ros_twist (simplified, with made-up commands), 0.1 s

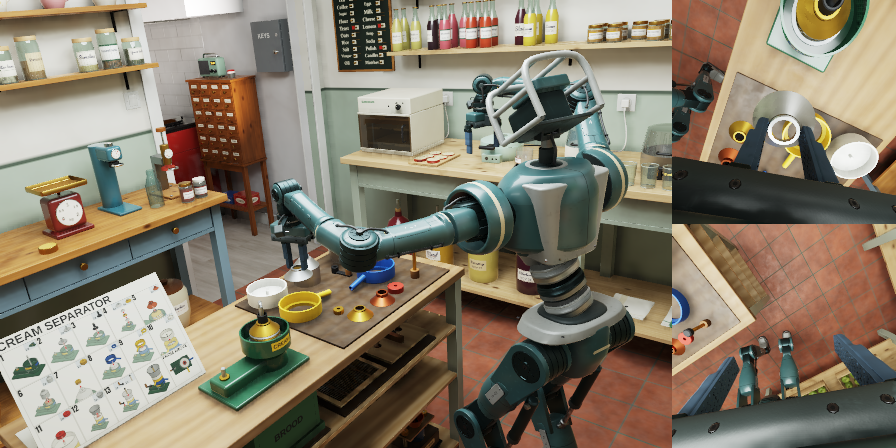R 476 -203 397, 0 0 -100, 0 -100 0, 110. L 365 573 237, 0 -1 -100, 85 53 -1, 37. Base. Camera -955 1119 870, 83 -43 -35, -49 -87 -10

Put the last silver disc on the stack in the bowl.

right_twist: {linear: {x: 0.000, y: 0.000, z: 0.000}, angular: {x: 0.00, y: 0.00, z: 0.00}}
right_gripper: {position: 0.110}
left_twist: {linear: {x: -0.091, y: 0.218, z: 0.042}, angular: {x: 0.00, y: 0.00, z: 0.00}}
left_gripper: {position: 0.028}
cmd_vel: {linear: {x: 0.000, y: 0.000}, angular: {z: 0.00}}
